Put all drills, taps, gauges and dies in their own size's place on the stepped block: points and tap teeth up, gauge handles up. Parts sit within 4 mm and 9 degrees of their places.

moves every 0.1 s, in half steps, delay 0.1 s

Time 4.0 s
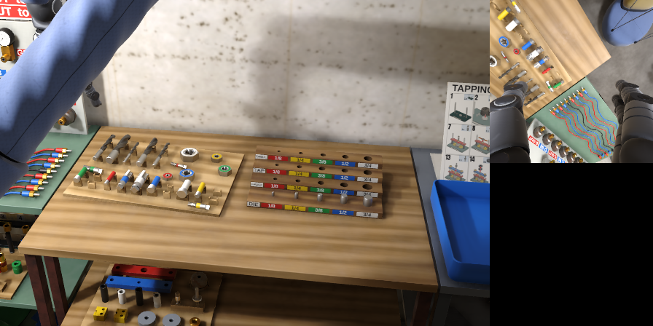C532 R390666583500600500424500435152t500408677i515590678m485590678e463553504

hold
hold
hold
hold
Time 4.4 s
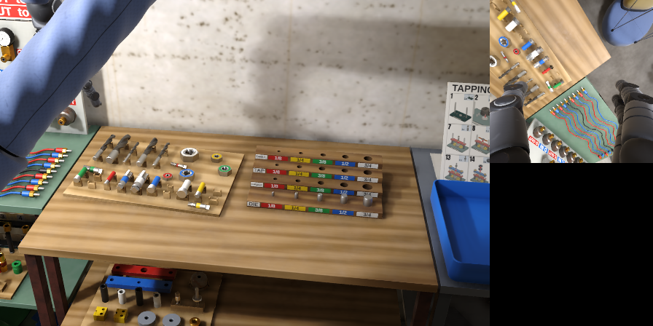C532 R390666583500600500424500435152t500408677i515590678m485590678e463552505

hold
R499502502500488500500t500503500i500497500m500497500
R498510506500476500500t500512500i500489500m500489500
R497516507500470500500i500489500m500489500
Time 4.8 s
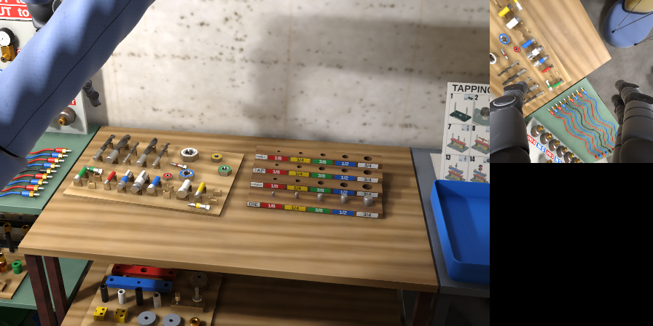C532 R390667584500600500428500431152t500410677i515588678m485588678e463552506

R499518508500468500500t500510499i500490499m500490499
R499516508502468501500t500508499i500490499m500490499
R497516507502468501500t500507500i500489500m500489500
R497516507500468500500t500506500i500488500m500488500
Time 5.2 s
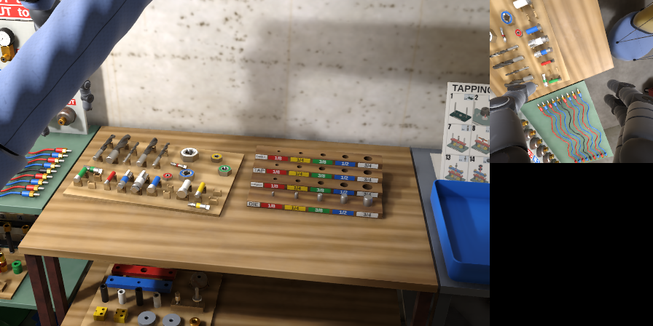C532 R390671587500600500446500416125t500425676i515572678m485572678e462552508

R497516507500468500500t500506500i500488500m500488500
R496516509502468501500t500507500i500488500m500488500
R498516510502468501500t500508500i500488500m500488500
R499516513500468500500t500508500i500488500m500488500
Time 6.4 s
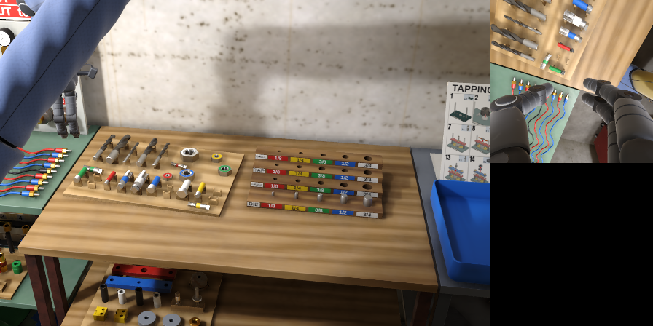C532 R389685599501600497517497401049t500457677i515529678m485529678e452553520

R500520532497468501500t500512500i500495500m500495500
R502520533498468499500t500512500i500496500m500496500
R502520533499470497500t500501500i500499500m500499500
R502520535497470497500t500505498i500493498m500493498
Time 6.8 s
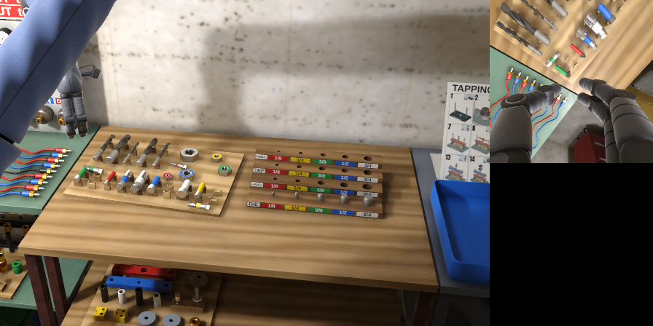C532 R390690607502600495540494409028t500472677i515522678m485522678e445553527

R502520535496472499500t500504500i500499500m500499500
R501518537496474499500
R503516536499474497500t500503501
R503516536499474497500t500504498i500497499m500497499
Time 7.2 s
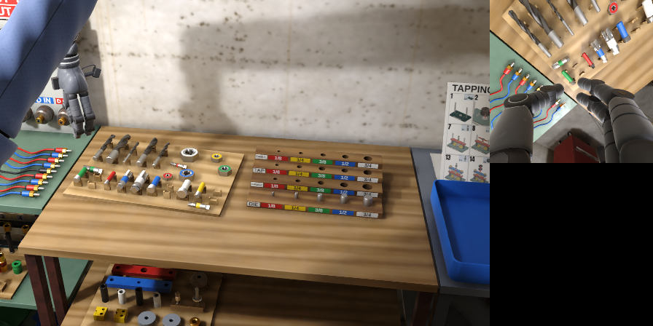C532 R390695615506600492558490419023t500475677i515520678m485520678e434554535

R502518535497476497500t500502500i500501500m500501500
R503518537497476497500
R503516537497476497500
R503516537499478497500
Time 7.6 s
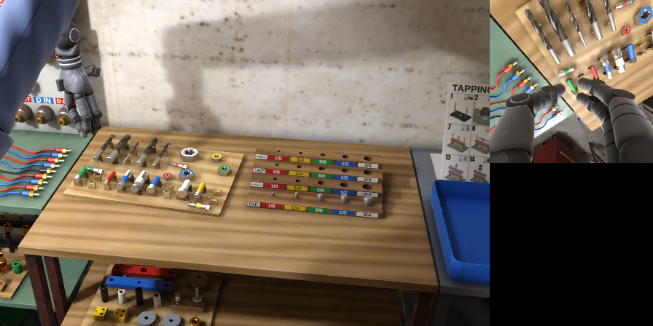C532 R391700624510599490572486432021t500478676i515521678m485521678e423555542

R502516535499478497500
R502514535500478496500
R503516537498476495500
R503516537498476495500e458532537
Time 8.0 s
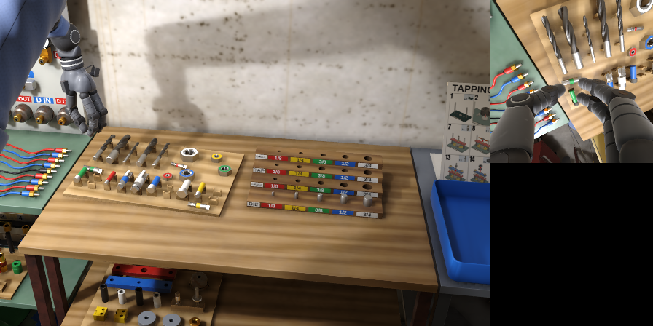C532 R391704632514598490582483445021t500478677i515521678m485521678e412557548

R503516537500478496500e473540537
R505518536500478496500e472540534
R503518536500476496500e470540533
R502516535500476496500e474542533
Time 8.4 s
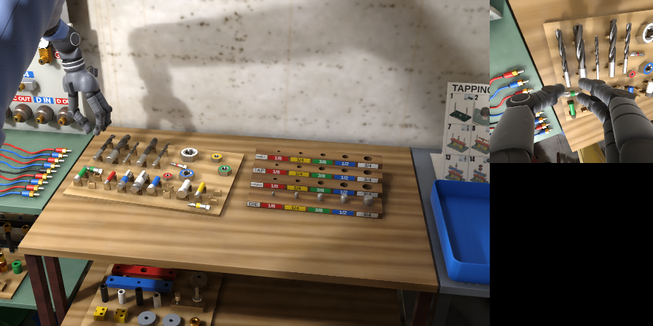C532 R392708641519598491589479461021t500478677i515521678m485521678e405562554

R502518535500478496500e469540531
R503524531500480496500e463538529
R501528526501484496500
R502528516501490496500
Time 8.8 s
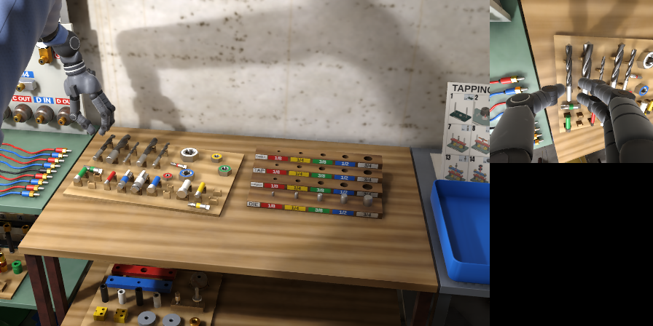C532 R393714649524597493594475476021t500478677i515521678m485521678e398569560

R502526507501494498500
R499514502
hold
hold
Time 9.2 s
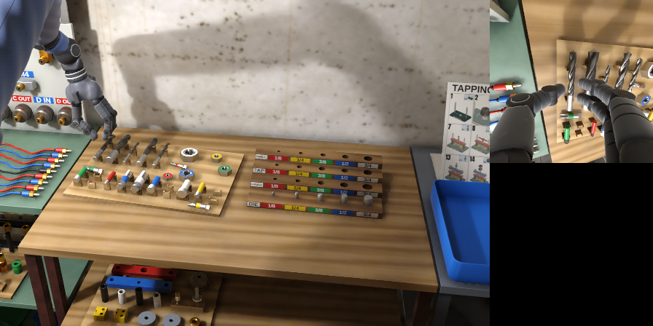C532 R393719651525597494594474479021t500478677i515521678m485521678e395573562

R500494496
hold
hold
R500494496
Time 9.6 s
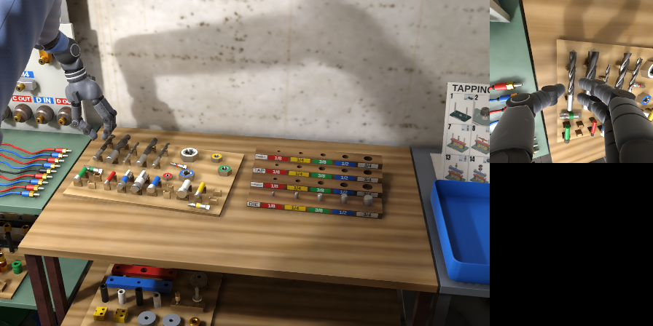C532 R393718651525597494594474479021t500478677i515521678m485521678e395573562

R498492495
hold
hold
hold
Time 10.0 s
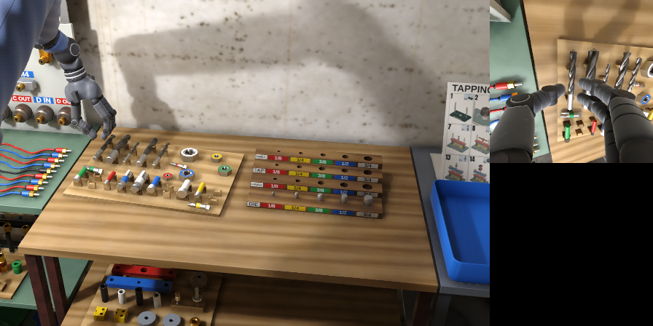C532 R393718651525597494594474479021t500478677i515521678m485521678e395572562

hold
hold
hold
R503502497502498501500
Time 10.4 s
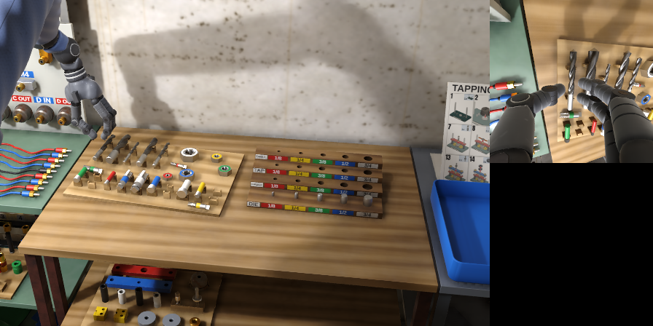C532 R393718651525597494594474479021t500478677i515521678m485521678e395572562

R505510498
R507516498502500501500
R507518498503500499500
R508522497
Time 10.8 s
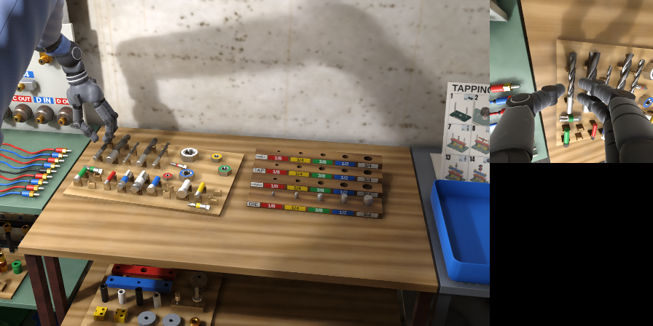C532 R394721651525597495594475479021t500478677i515521678m485521678e396573562

R508524495502500501500
R508522495
R506516496
R501508496
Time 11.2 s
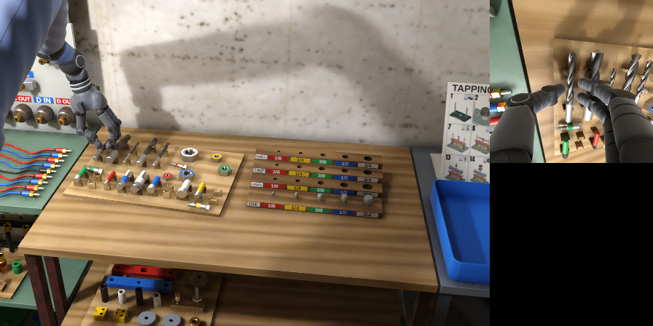C532 R396727651525597496594475479021t500478677i515521678m485521678e398576564

hold
hold
hold
Rt500504500i500496500m500496500
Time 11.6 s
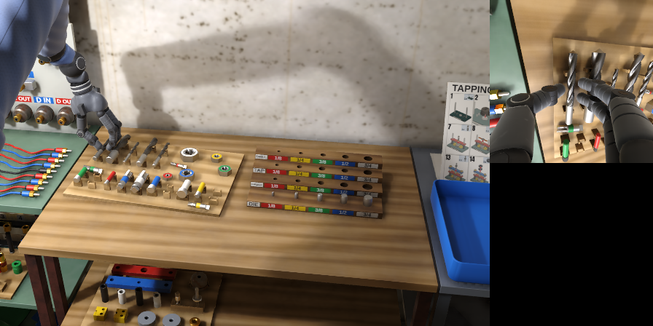C532 R396728651525597496594475479021t500478677i515521678m485521678e398577564

Rt500505500
Rt500505500i500495500m500495500
Rt500502500i500495500m500495500
Rt500500499i500495500m500495500
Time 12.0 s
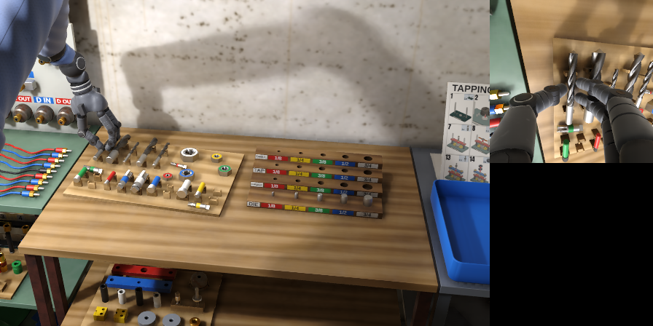C532 R396728651525597496595475479013t500481677i515517678m485517678e398577564

Rt500502499i500499500m500499500
Rt500510497i500496498m500496498
Rt500518493i500491495m500491495
Rt500521491i500486494m500485494
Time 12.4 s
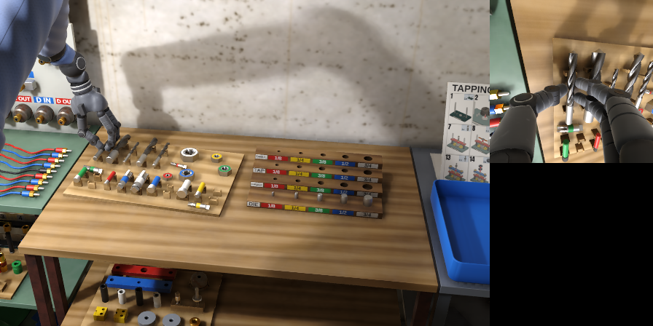C532 R396728651525597496595475479010t500483676i515515678m485516678e398577564

hold
Ri500485494m500485494
hold
hold
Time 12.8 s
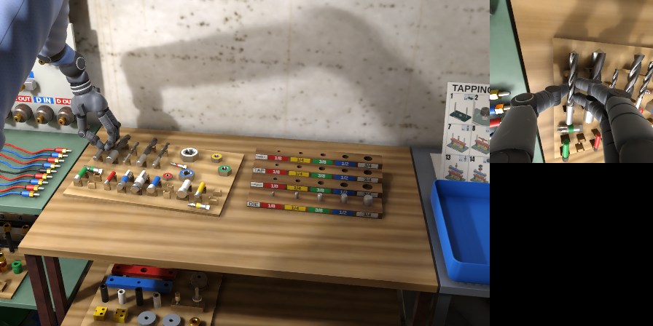C532 R396728651525597496595475479009t500484676i515515677m485515678e398577564

R499478497
R501460496
R513440494504500500500
R530432490508502501500
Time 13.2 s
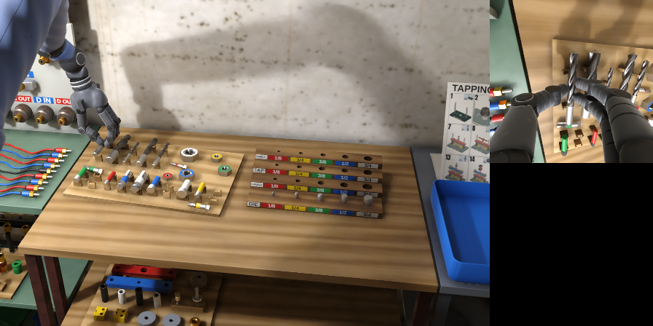C532 R397723651525597497594475479009t500484676i515515677m485515678e398575563

R555440485515506501500e556464466
R578456481521508502500e569464460
R590470479523510502500e567462455
R593472476525510501500e573468451
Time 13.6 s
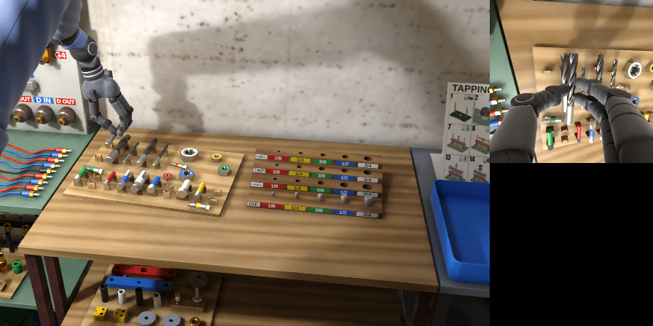C532 R410712648524597508594479472009t500484676i515515677m485515678e411564554

R593474476526510499500e584480449
R596474475528510500500e591488447
R599476476528508500500
R602474475529508498500
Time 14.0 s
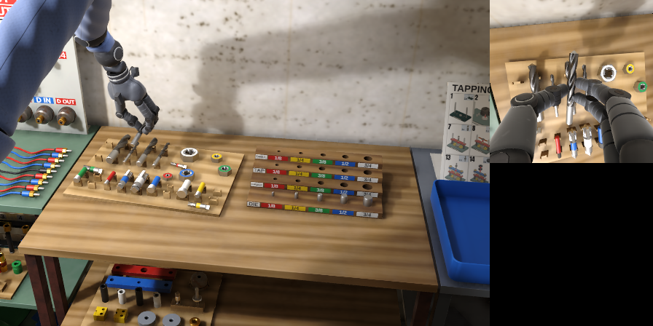C532 R431708644524594525591486462009t500484676i515515677m485515678e429557540

R604476474527510496500
R602476475528508494500
R602478475529508492500
R602478475529508492500e543496461
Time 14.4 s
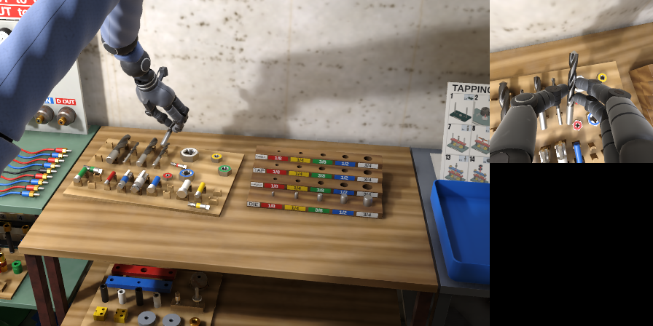C532 R454704639529586542589493454009t500484676i515515677m485515678e445553526

R604480476527510491500
R604480476528510489500
R602484475528508487500
R604482476528508487500
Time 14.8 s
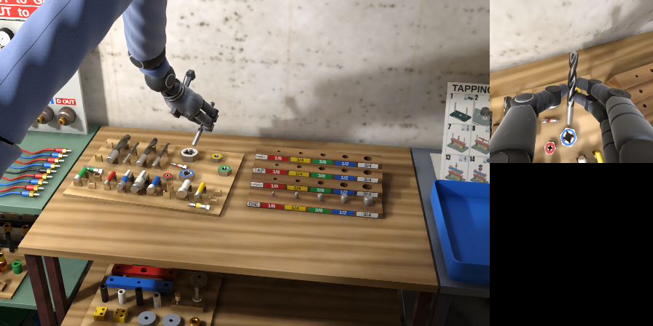C532 R476700635538573556585497447009t500484676i515515677m485515678e454551516

R604484476527510485500
R604486474528510483500
R602488475526510482500
R604486476526512482500
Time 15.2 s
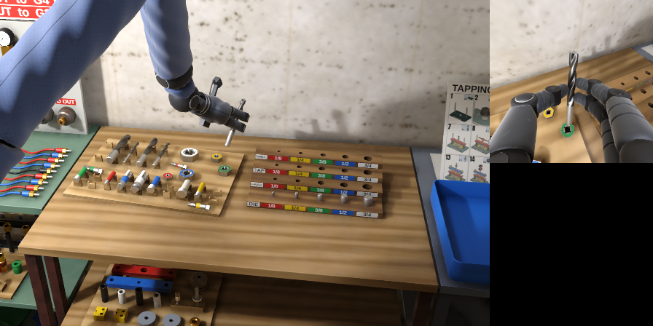C532 R499697630549556567581499442009t500484676i515515677m485515678e459552512

R606486476527512480500
R606488476527512480500
R606492476526512478500
R605492478526512478500
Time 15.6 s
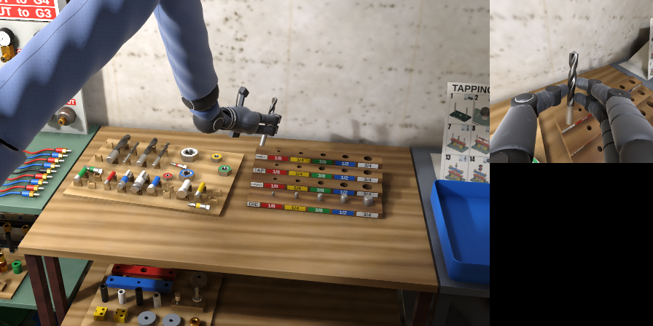C532 R522695626561536571576500435009t500484676i515515677m485515678e463557513

R605492478524512477500
R606490476524512477500
R600496479524512477500
R590506483521512480500e526586538
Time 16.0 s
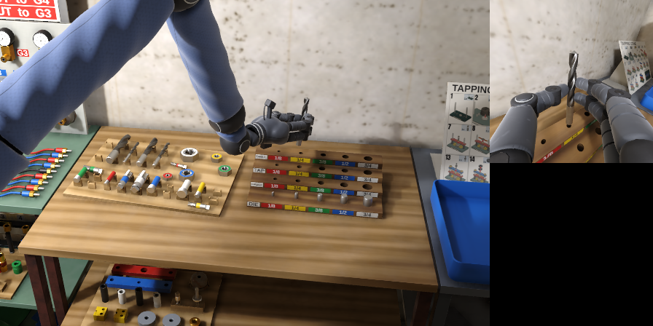C532 R545693621571512570570500429009t500484676i515515677m485515678e467567518

R573516489515510484500e526584532
R544524498508506490500
R519520501
R504508500
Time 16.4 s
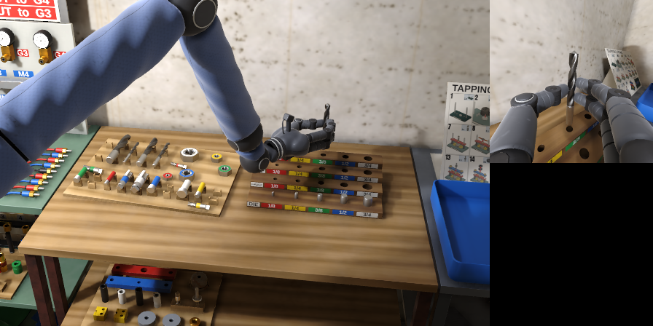C532 R559697620575499566566500425009t500484676i515515677m485515678e471581524

R499498497
hold
hold
hold
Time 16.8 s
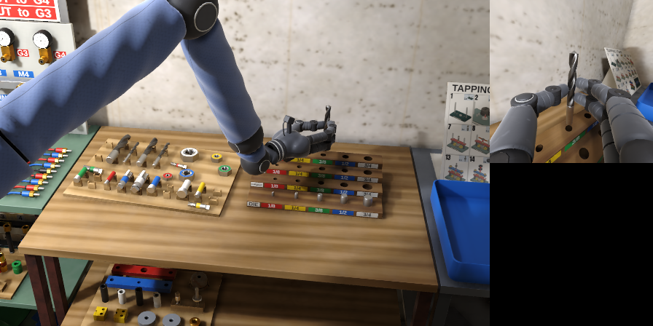C532 R559698620575499566566500425009t500484676i515515677m485515678e472583524

hold
R499496497501500498500
R499496497
hold
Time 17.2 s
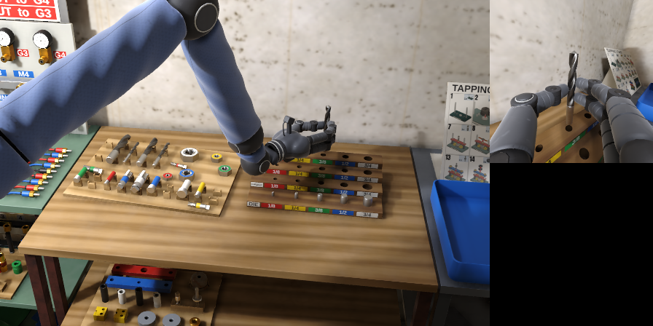C532 R559698620575499566566499425009t500484676i515515677m485515678e472583525

hold
hold
hold
hold
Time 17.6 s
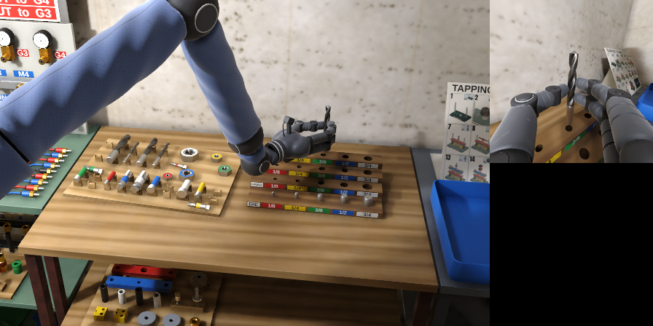C532 R559698620575499566566499425009t500484676i515515677m485515678e472583525

hold
hold
hold
hold
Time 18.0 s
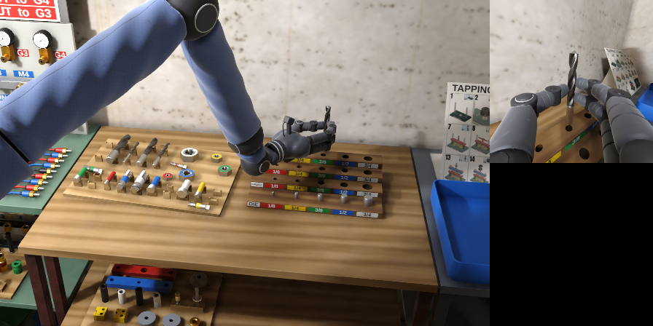C532 R559698620575499566566499425009t500484676i515515677m485515678e472583525

hold
hold
hold
R498500495t500518492m500484493
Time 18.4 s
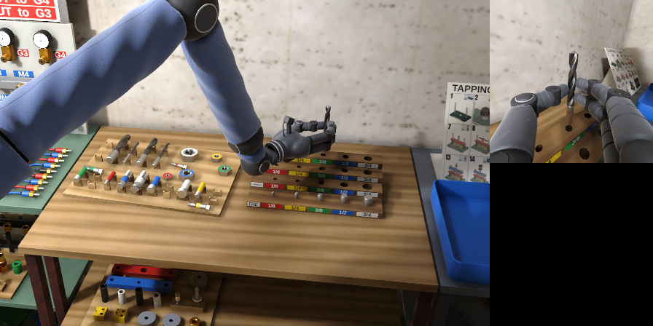C532 R559698620575499566566499425009t500484676i515515677m485515678e472583525

R496506494
R496508494
R497506497
R499504497
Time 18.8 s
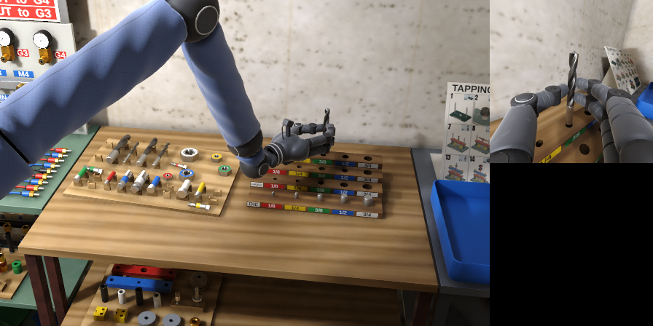C532 R558700620575499566566499425009t500484676i515515677m485515678e472584525

R499506497
R499512497
R501520496
R501526496
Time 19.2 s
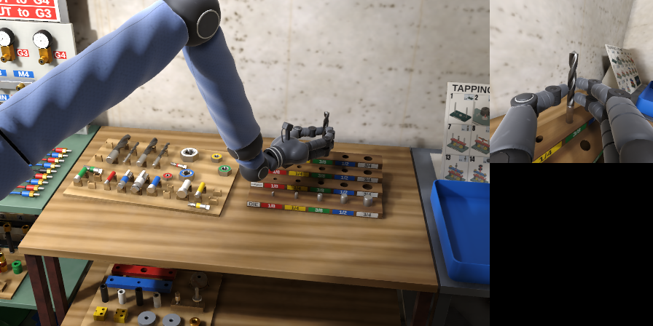C532 R558703620575499566566499425009t500484676i515515677m485515678e473587526

R499530497
R499528497
R499522497
R499510497
